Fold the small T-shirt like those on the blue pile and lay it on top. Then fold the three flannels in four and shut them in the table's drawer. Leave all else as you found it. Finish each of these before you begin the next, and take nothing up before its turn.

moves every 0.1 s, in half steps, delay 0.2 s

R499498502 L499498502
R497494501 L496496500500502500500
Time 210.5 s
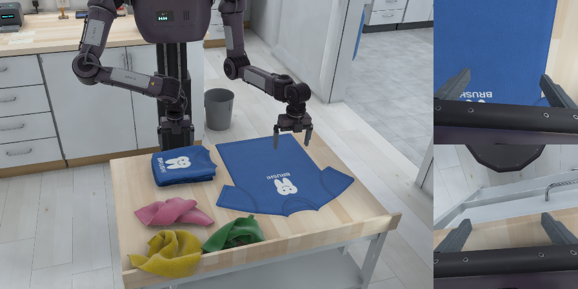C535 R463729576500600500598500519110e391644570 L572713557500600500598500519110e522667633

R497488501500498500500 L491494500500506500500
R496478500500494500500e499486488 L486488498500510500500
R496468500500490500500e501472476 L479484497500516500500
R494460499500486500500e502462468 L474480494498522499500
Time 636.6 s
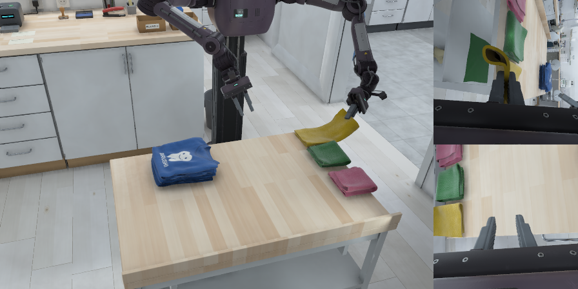C535 R532694584543580458410534473031e438604638 L638710605448546428447417484005e656625712

R487498502 L484482498506500479500e504480507
R485498502 L478480496507500477500e503486503
R485498500e491514504 L474482495507500477500e502484501
R485498500e491518504 L473482492507500477500
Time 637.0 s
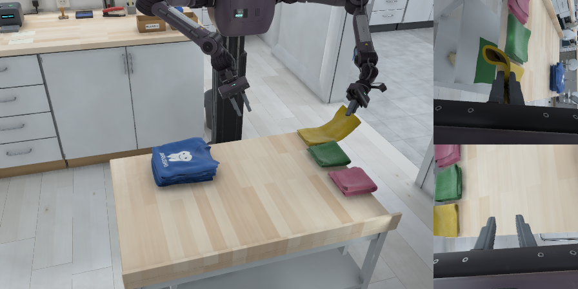C535 R530694584543580458410534473031e437604639 L637707604454555430437424482005e657620714

R485500500e493508504 L473488494507500475500
R487500501e495504503 L473490494507500475500
R487500501 L473494494510500474500
R487498502 L471494494508500471500
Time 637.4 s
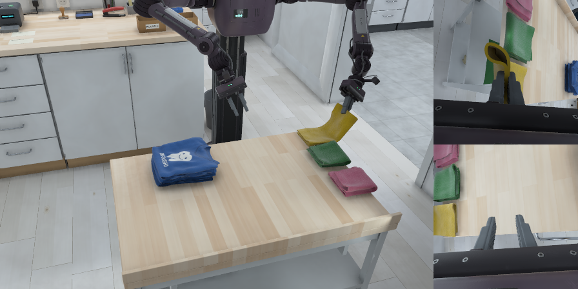C535 R527694584543580458410534473031e434606640 L631704603465565433425438478005e658616714

R487498502 L469496493509500467500
R487498501 L469496493509500467500
R487500501 L471496494509500469500
R489498501 L473498494508500471500
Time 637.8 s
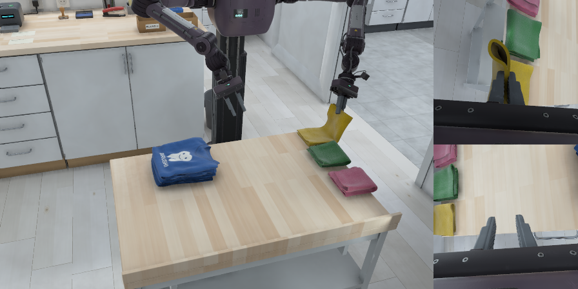C535 R524694584543580458410534473031e432606642 L625703601480575437414456475005e656612708

R493498502 L480498496507500477500
R495498503 L486498498504500485500
L494496500
hold
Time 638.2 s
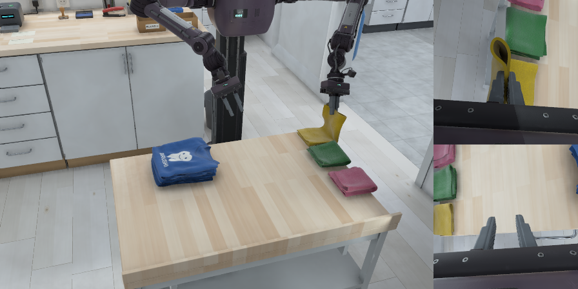C535 R522694583543580458410534473031e430607643 L619703599497582442406478473005e652609698

hold
hold
hold
hold
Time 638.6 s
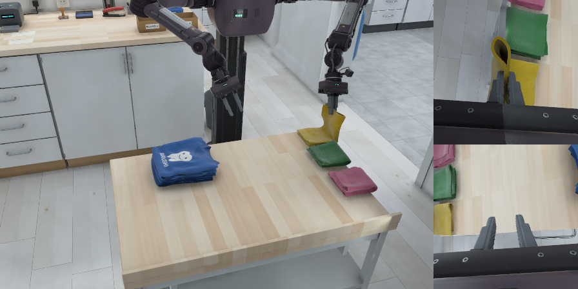C535 R522694584543580458410534473031e430607643 L619703599498582443406479473005e651608698

L499500502
hold
L501500504
hold
L499500502
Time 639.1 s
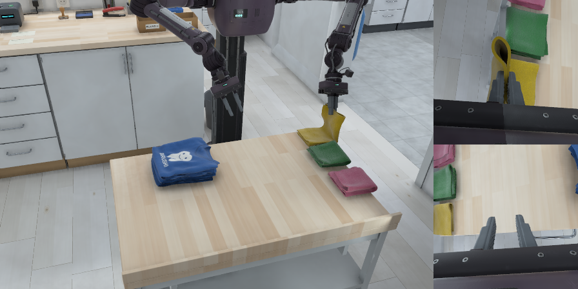C535 R522694584543580458410534473031e430607643 L619703599498582443406479473005e651609698

hold
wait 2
L496498501502500494500
L492500500503500488500
L484504498505500483500
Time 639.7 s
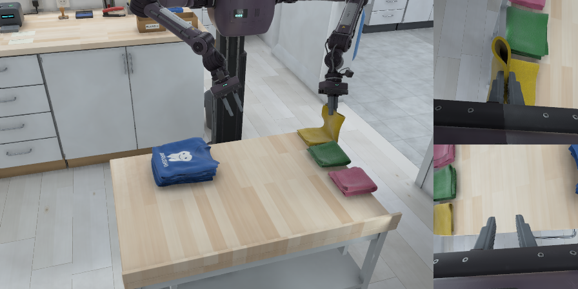C535 R522694584543580458410534473031e430607643 L619703599499582443406479473005e651609697

L478508496507500477500
L474510495508500473500
L474512495510500472500e445492430
L474512495510500472500
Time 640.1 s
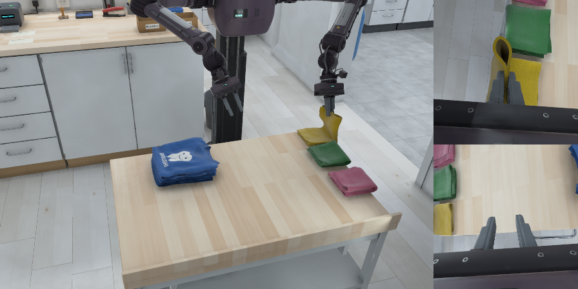C535 R522694584543580458410534473031e430607643 L616704598508584446404491472005e647608691

L474510495508500473500
L476512497507498477500
L480512496505498481500
L480516498505500483500
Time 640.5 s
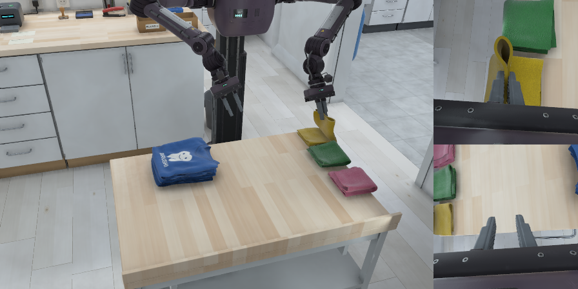C535 R522694583543580458410534473031e430606643 L610707596525584451405512473005e636607677

L480516498503500482500
L480518498505500483500
L480518496504500485500
L482518497504500485500
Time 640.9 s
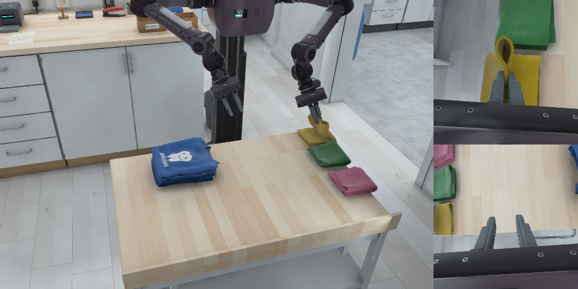C535 R522694584543580458410534473031e430606643 L605711595538581455408528473005e623611667

L484518499504500487500
L485518500503500488500
L486520498504500487500
L484522498504500487500
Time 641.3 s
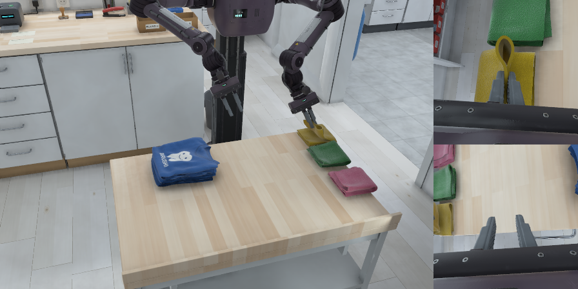C535 R522694583543580458410534473031e430606643 L601716594546578457411538474005e613616662

L484522498503500488500
L486520498503500490500
L488518499501500490500
L492512500500502492500
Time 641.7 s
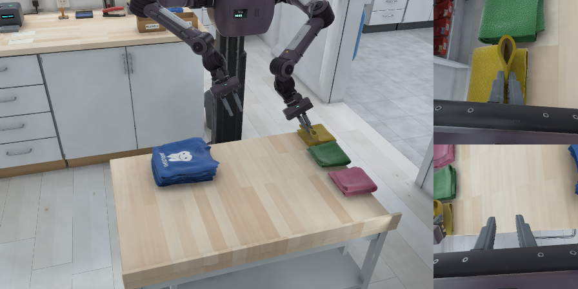C535 R522694583543580458410534473031e430606643 L597721593553575459415546475005e603622660

L495508503
L499502502501500498500
hold
hold
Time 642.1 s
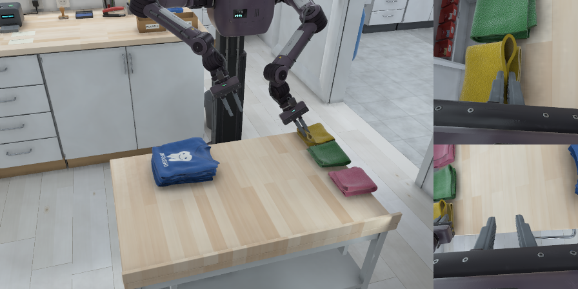C535 R522694584543580458410534473031e430606643 L596723592555573459417550476005e599625659

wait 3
L503498505
hold
L503498503
hold
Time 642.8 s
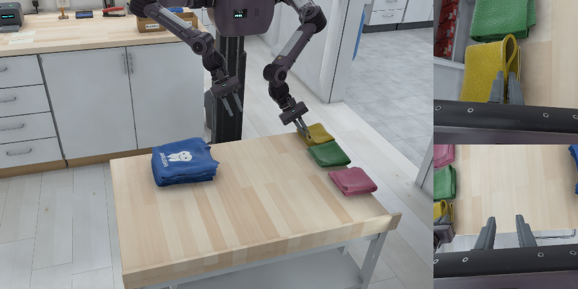C535 R522694584543580458410534473031e430606643 L596724593556573460417550476005e599625659

hold
L501498502500500500525
hold
hold
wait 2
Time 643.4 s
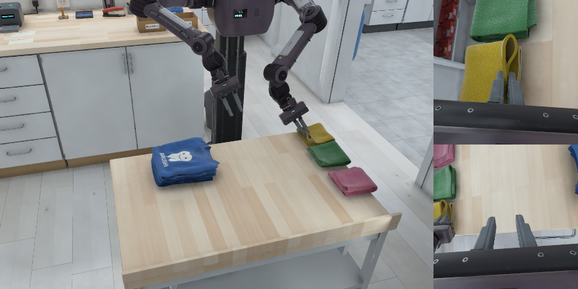C535 R522694584543580458410534473031e430606643 L596724592556573460417550476013e599625659

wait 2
L501498502
L501496502
hold
L501496502
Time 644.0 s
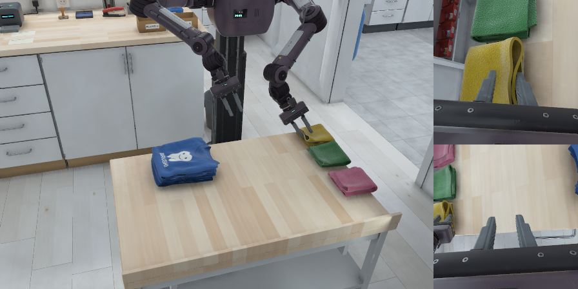C535 R522694584543580458410534473031e430606643 L596723592556573460417550476030e599625659

L501494502
L499492504498500501503
L493490504498500501503
L485488502499498502503
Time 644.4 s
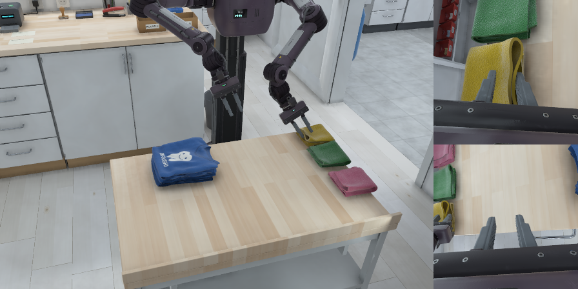C535 R522694584543580458410534473031e430606643 L596723592556573460417550476030e599624659

L472484502
L466482503499500502500
L468480503499500504500
L477476506498500506507
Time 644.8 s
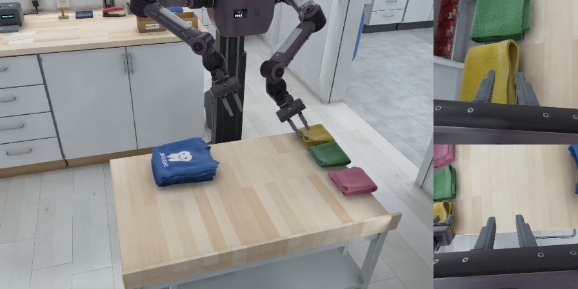C535 R522694584543580458410534473031e430606643 L591720592555573460416549475033e598623659

L489472509497500510500
L501466513496500513500
L509460513495500519500
L513452514493500525500
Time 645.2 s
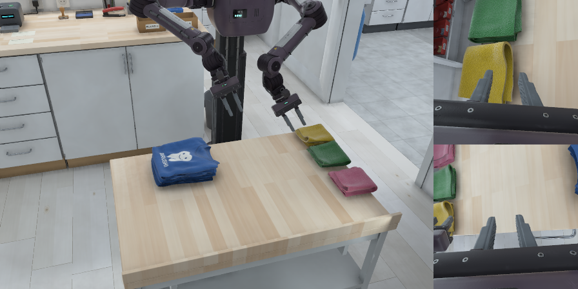C535 R522694583543580458410534473031e430606643 L587715593551575458414544474040e599620659

L514446516491500531500e587454531
L516444517491500533500e591458545
L516444515490500535500e590468551
L515446515490500535500e584474557
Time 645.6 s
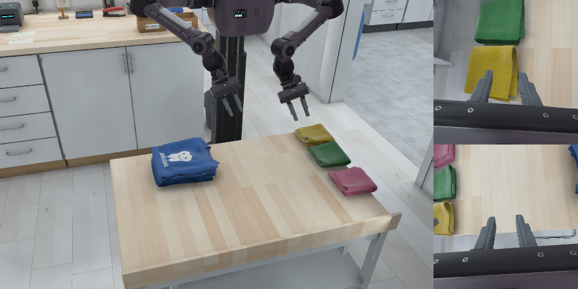C535 R522694584543580458410534473031e430607643 L589702597532582453406521472040e621609666

L513450512491500531500
L513458512493500525500
L508468509495500519500
L507480506496500513500
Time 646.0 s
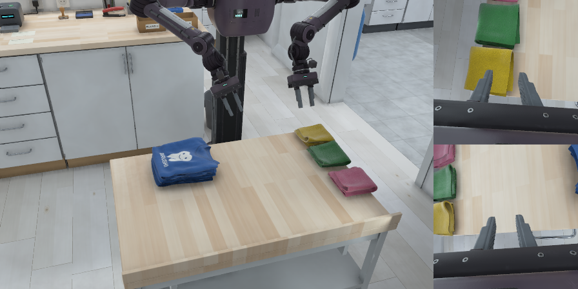C535 R522694584543580458410534473031e430607643 L592692599513584447404497472040e637604679

L503490503
hold
hold
hold
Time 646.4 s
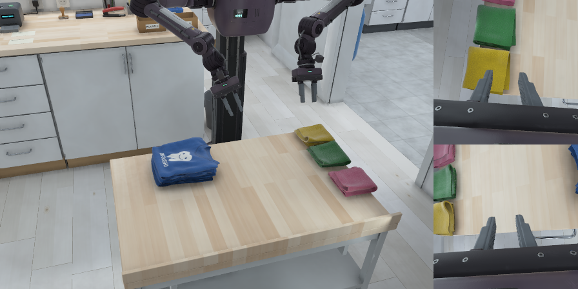C535 R522694584543580458410534473031e430607643 L593689600508584446404491472040e641604683

hold
hold
R496502507501504498504 L507500506499500504510
R492506512500508494500 L512504508497500510500
R486510519501514490500 L524510511495502517500
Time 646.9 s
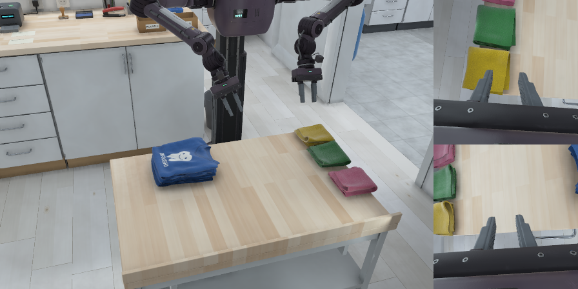C535 R522694584543580457410534474031e430607643 L593689600508584446404491472040e641604684

R481514524500520485500 L531512515495502524500
R479520531501524482500 L539514517494500527500
R476524535502528480500 L543518518493502531500
R472526534500530477500e467536536 L543520516492502535500e525520545
